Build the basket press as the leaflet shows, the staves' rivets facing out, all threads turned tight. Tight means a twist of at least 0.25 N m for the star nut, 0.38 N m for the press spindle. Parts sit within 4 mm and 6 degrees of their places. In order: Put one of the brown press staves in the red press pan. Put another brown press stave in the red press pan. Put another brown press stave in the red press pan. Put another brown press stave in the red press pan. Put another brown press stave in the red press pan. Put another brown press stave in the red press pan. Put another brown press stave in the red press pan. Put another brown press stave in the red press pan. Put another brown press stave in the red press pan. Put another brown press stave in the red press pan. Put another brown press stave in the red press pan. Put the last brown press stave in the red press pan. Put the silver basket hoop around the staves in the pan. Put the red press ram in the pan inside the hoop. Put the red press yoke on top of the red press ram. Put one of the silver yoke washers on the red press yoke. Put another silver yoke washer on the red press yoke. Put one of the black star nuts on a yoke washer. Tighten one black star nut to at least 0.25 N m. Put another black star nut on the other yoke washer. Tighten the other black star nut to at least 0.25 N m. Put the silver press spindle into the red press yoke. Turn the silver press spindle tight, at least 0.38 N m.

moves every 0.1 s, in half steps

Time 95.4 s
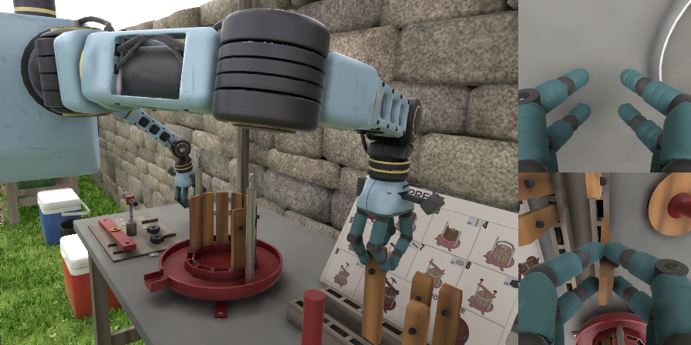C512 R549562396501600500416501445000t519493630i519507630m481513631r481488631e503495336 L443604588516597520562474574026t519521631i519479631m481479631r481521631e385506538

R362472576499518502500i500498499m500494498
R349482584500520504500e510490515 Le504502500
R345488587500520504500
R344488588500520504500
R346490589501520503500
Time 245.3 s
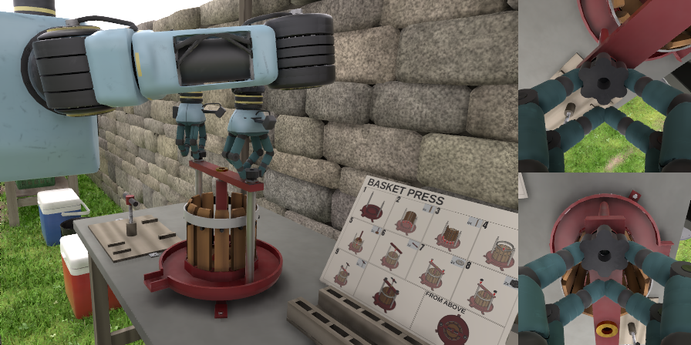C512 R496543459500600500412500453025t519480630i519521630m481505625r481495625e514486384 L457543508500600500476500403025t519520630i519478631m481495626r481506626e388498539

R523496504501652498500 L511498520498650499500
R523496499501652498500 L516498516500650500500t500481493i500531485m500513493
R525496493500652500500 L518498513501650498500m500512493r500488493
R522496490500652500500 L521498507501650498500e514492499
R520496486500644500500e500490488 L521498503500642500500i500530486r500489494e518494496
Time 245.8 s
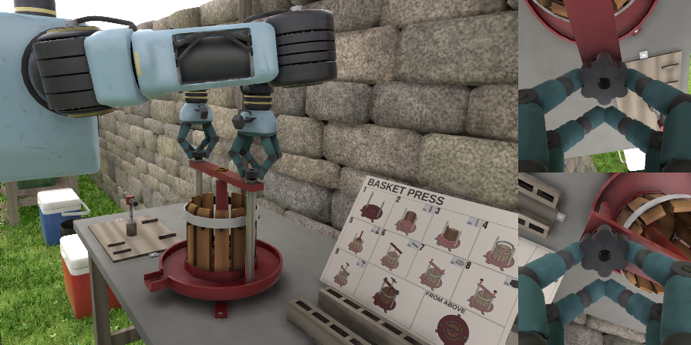C512 R501543459500600500416500555025t519480630i519521630m481505625r481495625e514485383 L460543512500600500404500473026t519520631i519479631m481495626r481506626e389498539

R514496483500628500500 L521496500500626500500t500481493m500511494
R511496485500596500500 L515498497500596500500
R506496490500558500500 L509498496500558500500
Lt499482493i500529487r500490495
hold
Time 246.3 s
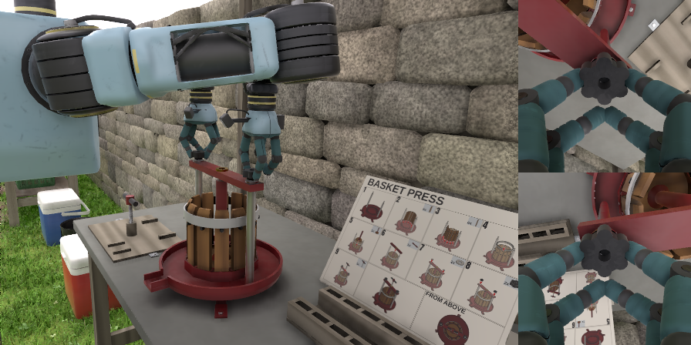C512 R502543457500600500456500590025t519480630i519521630m481505625r481495625e514484381 L462543512500600500403500525026t519521631i519479631m481495626r481506626e392497538

Lt500484495i500525490m500507497r500493497
Lt500490497i500517494m500499500r500501500
Rt500520492i500469484m500485491r500515491 Lt500494499i500510497m500497501r500503501
Rt500507498i500489496m500495497r500505497 Lt500498499i500504499m500499500r500501500
Rt500499500i500501500m500501500r500499500 Lt500501500i500499500
Rt500497500i500503500m500503500r500497500 Lt500502500i500497500m500499500r500501500
Rt500495500i500504500m500504500r500496500 L499498497t500504500i500495500m500496500r500504500
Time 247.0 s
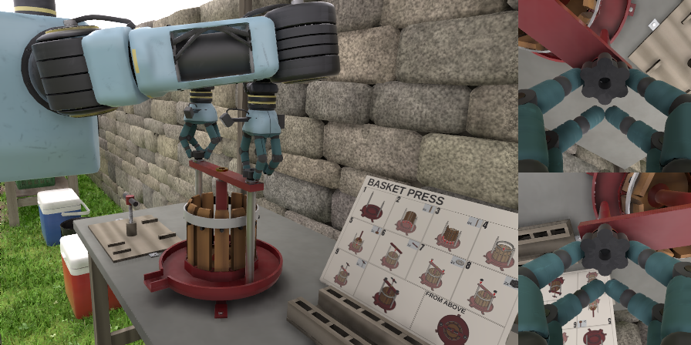C512 R503543457500600500456500590031t519476630i519524631m481508625r481492625e514484381 L463543511500600500403500525032t518524631i519476631m481492627r481508627e392497538

Rt500489500i500509500m500517504r500483504 Lt500511500i500489500m500482503r500518503
Rt500490501i500510500m500519505r500481505 Lt500512500i500491500m500480504r500519504
Rt500496501i500505500m500518505r500482505 Lt500505500i500496500m500483503r500517503
R497500498m500511502r500489502 Lt500499500m500490502r500510502
Ri500499500m500507501r500493501 Lm500494501
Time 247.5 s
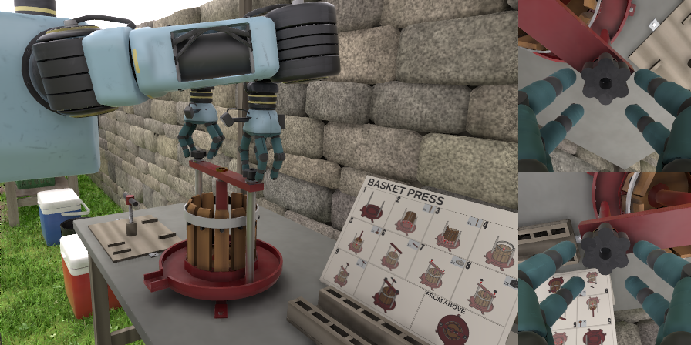C512 R503543457500600500456500590048t519468631i519532631m481528630r481472630e514484381 L463543511500600500403500525048t518532631i519468631m481471631r481529631e392497538

R497500498500494500500 L498498499500496500500r500503501
R496500502500468500500 L494498499500470500500
R492498507500436500500 L489498499500436500500
R488498509501400498500 L481500496500400500500r500501500
R482498511501374498500 L478500494501374498500
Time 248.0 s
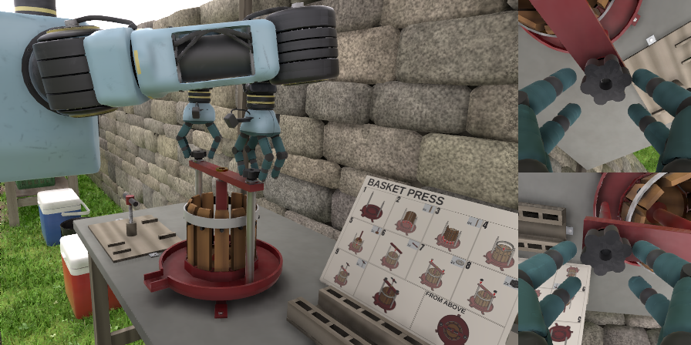C512 R502543458500600500426500567047t519469631i519532631m481531631r481469631e514485382 L461543511500600500401500488047t518531631i519468631m481469631r481531631e391498539

R479498509500360500500 L478498490501358498500
R476500505500352500500 L480498486500352500500
R475500500500350500500 L482498483500350500500e496496500
R475500495500350500500 L487500479500350500500e497496501
R477498492500350500500 L491500476500350500500e505496499
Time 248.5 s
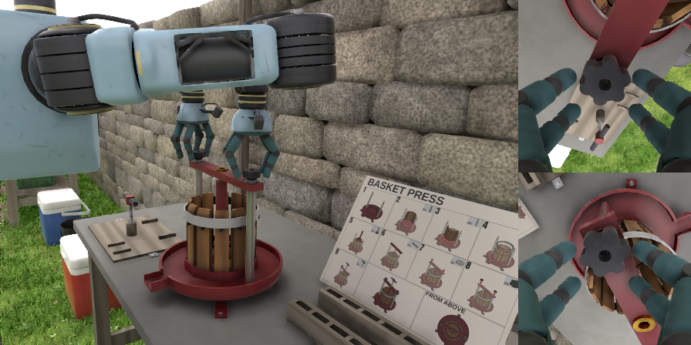C512 R497543459500600500405500470047t519469631i519532631m481531631r481469631e514486384 L458543509500600500460500408047t518531631i519468631m481469631r481532631e388498539

R477500487500350500500 L496498475500350500500e510498499
R482498483500350500500 L500498475500350500500
R487500479500350500500 L505498475500348500500
R491498476500350500500 L508498477500348500500
R494498474500350500500e502502480 L514498480500348500500
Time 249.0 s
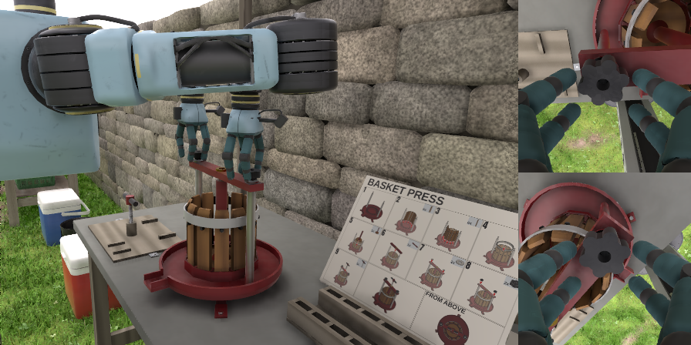C512 R494543456500600500480500402047t519469631i519532631m481531631r481469631e514488382 L458543504500600500561500421047t518531631i519468631m481469631r481532631e390498539

R499498474500350500500 L516498484500350500500
R503500474500350500500 L520500489500350500500e526498494
R508500477500348500500 L520498493500350500500e524494495
R514500480500348500500 L522500498500350500500
R516500484500348500500 L521498503501350498500
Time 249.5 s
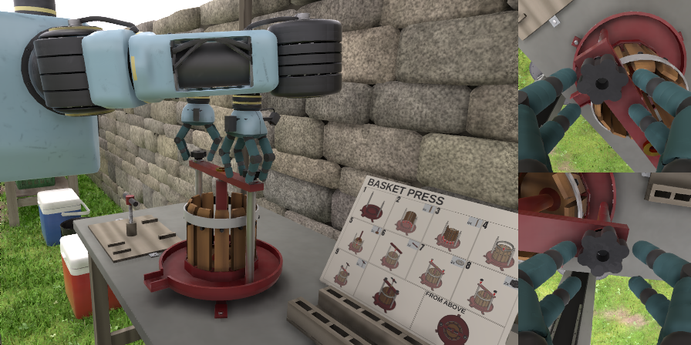C512 R495543451500600500576500435047t519469631i519532631m481531631r481469631e515489377 L463543503500600500599500514047t518531631i519468631m481469631r481532631e395498538

R519498488500350500500 L519500506500350500500
R520498493500350500500 L516498512500348500500
R523498497500350500500e500502496 L513500514500348500500
R522498501500350500500 L510500519500350500500
R520500505500352500500 L505500519500352500500
